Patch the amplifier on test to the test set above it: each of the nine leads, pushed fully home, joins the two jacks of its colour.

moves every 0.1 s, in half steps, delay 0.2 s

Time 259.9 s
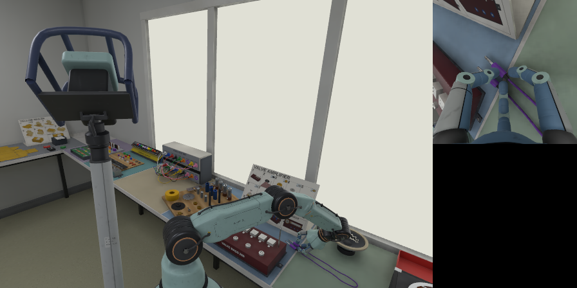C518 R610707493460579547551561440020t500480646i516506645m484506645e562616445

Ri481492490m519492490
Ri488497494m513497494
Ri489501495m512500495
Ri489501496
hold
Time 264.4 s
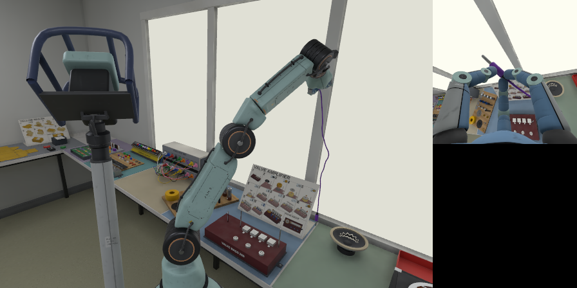C518 R599514490543542579527578444012t500475646i509501644m491501644e513550427

R472490448510520522500
R468488448510520520500
R468488450510520520500
R468488450512520518500
R468488448512522518500
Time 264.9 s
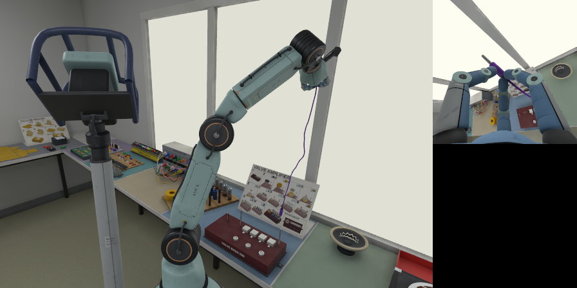C518 R590510474549543575498587451012t500475646i509501644m491501644e499544424

R468488448512522516500
R468488450512522514500
R470490454510520514500
R474492460510518512500
R484494470508514508500
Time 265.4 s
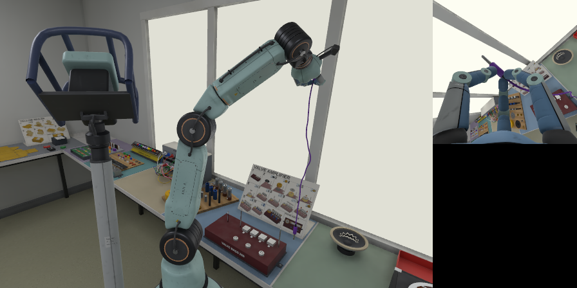C518 R581507461558542570477591464012t500475646i509501644m491501644e485542423

R490494482504508504500
R496498492
R498500498500502502500
R500500500
hold
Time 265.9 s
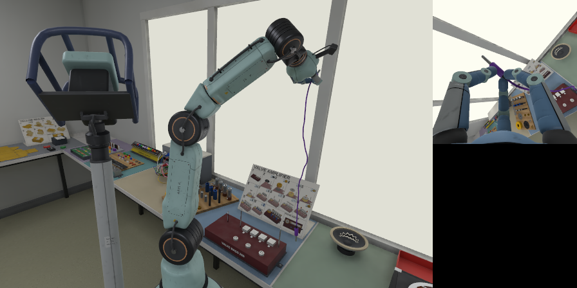C518 R579506457560542568472591469012t500475646i509501644m491501644e481541423

hold
hold
hold
hold
hold
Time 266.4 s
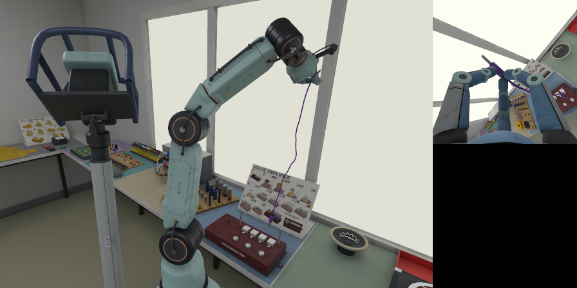C518 R579506457560542568472591469012t500475646i509501644m491501644e481541423

hold
hold
hold
hold
hold
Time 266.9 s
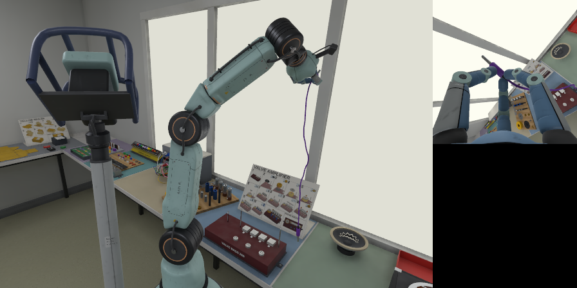C518 R579506457560542568472591469012t500475646i509501644m491501644e481541423

hold
hold
hold
hold
hold
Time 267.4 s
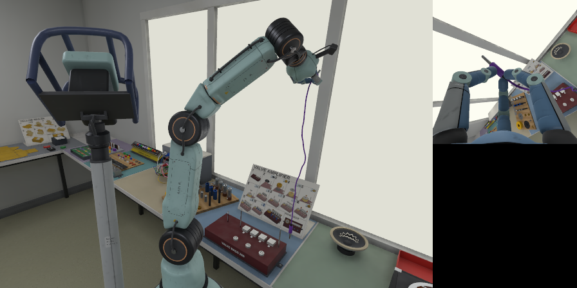C518 R579506457560542568472591469012t500475646i509501644m491501644e481541423

hold
hold
hold
hold
hold
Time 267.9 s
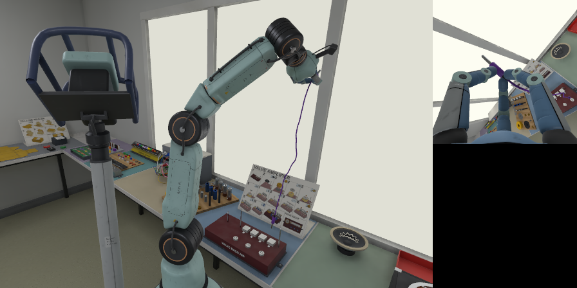C518 R579506457560542568472591469012t500475646i509501644m491501644e481541423

hold
hold
hold
hold
hold
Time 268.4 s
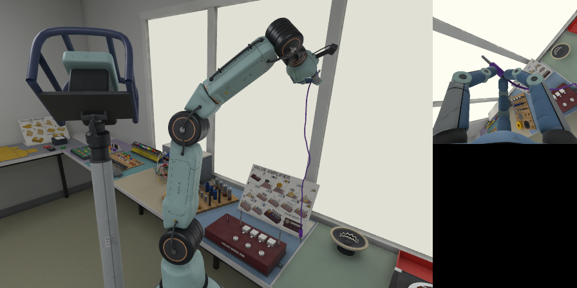C518 R579506457560542568472591469012t500475646i509501644m491501644e481541423

hold
hold
hold
hold
hold
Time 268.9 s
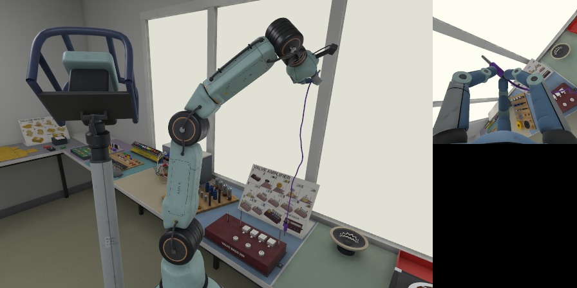C518 R579506457560542568472591469012t500475646i509501644m491501644e481541423

hold
hold
hold
hold
hold
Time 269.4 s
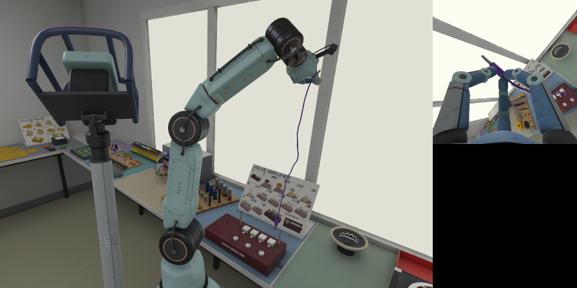C518 R579506457560542568472591469012t500475646i509501644m491501644e481541423

hold
hold
hold
hold
hold
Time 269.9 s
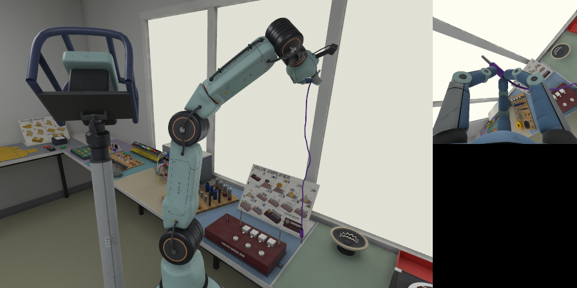C518 R579506457560542568472591469012t500475646i509501644m491501644e481541423

hold
hold
hold
hold
hold
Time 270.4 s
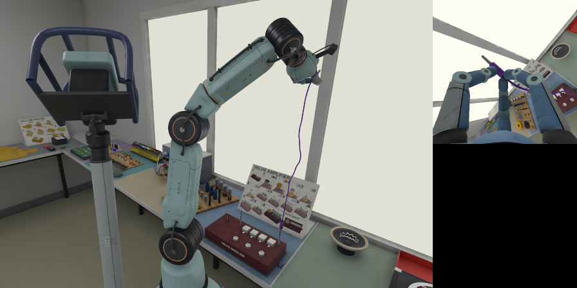C518 R579506457560542568472591469012t500475646i509501644m491501644e481541423

hold
hold
hold
hold
hold
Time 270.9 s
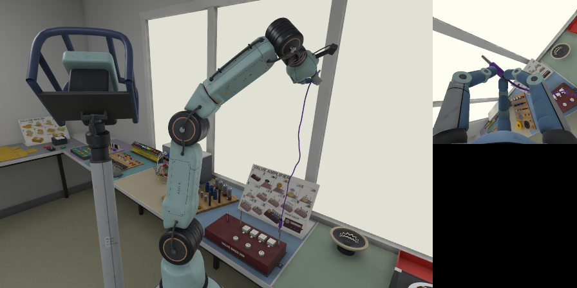C518 R579506457560542568472591469012t500475646i509501644m491501644e481541423

hold
hold
hold
hold
hold
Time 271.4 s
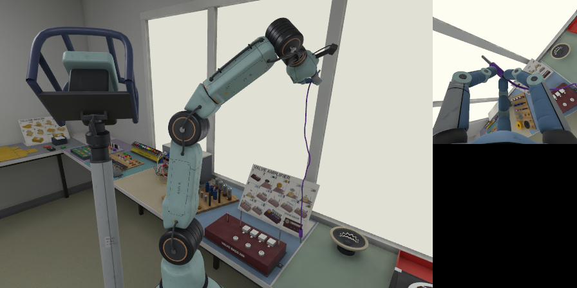C518 R579506457560542568472591469012t500475646i509501644m491501644e481541423

hold
hold
hold
hold
hold
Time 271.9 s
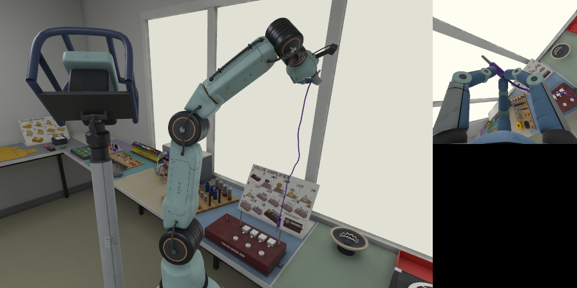C518 R579506457560542568472591469012t500475646i509501644m491501644e481541423

hold
hold
hold
hold
hold
